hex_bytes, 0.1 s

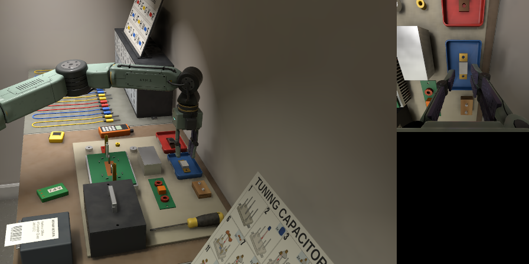R 6 676 1191, 0 100 0, 95 0 32, 33. Base. Camera 750, 3 45 89, 100 -7 0

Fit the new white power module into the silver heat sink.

7FE80687D800800800B8D800800800
